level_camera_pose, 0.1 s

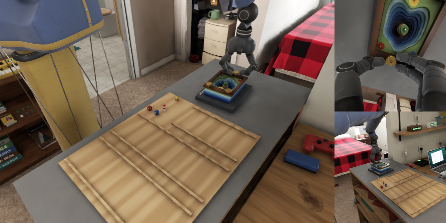R 300 499 880, 0 100 0, -91 0 42, 24, tips 0 -24 159, 15 23 160, -15 22 160. Camera 1438, -2 63 78, 100 4 0
R575625470500600500409500542024t500500500i500500500m500500500

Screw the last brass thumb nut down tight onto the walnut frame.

R575624470501600500400501496025t500499500
